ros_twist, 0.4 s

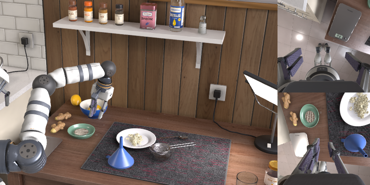R 434 -439 194, 16 22 -96, -42 -87 -26, 26. L 344 -14 275, 0 0 -100, 0 -100 0, 120. Camera -1194 -498 998, 92 -7 -40, -6 -100 3

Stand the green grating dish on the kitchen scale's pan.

right_twist: {linear: {x: 0.140, y: 0.032, z: -0.171}, angular: {x: 0.33, y: -0.15, z: -0.63}}
right_gripper: {position: 0.026}
left_twist: {linear: {x: 0.000, y: 0.000, z: 0.000}, angular: {x: 0.00, y: 0.00, z: 0.00}}
left_gripper: {position: 0.120}
